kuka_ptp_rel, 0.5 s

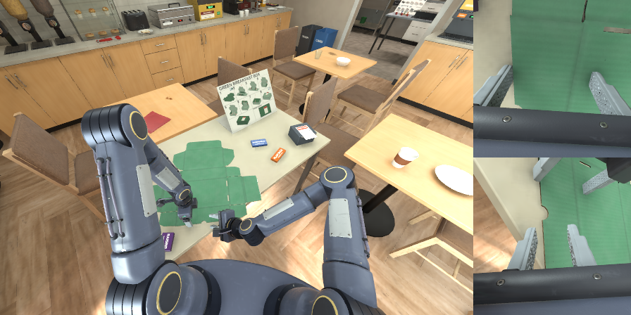R joints 8 88 38 122 10 -44 38, 329 154 37, 30 72 -62, 76 21 61, 36. L joints 3 44 -16 123 -49 11 -41, 357 267 13, 2 1 -100, 96 27 2, 92. Torso joints 568. Base. Camera 48 11 780, 66 10 -75, 15 -99 0

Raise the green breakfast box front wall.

R: PTP_REL {A1 0.11, A2 0.28, A3 -0.19, A4 -0.63, A5 -0.27, A6 0.48, A7 -0.07}
L: PTP_REL {A1 0.09, A2 0.07, A3 0.20, A4 -0.35, A5 -0.14, A6 0.35, A7 -0.34}
L: GRIP(89.4)
